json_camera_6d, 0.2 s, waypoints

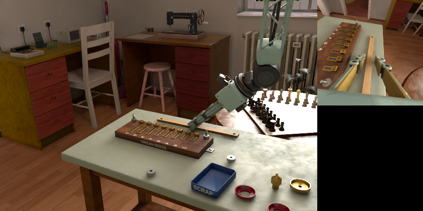R 151 62 1264, -59 52 61, 51 -34 79, 40. Base. Camera 1326, -4 -93 -37
{"arm": {"position": [0.151, 0.062, 1.264], "rotation": [-0.619, -0.782, 0.066, 0.513, -0.339, 0.789], "gripper": 0.040}, "base": [0.000, 0.000, 0.000]}

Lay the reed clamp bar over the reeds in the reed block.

{"arm": {"position": [0.150, 0.063, 1.263], "rotation": [-0.620, -0.782, 0.067, 0.513, -0.340, 0.788], "gripper": 0.014}, "base": [0.000, 0.000, 0.000]}
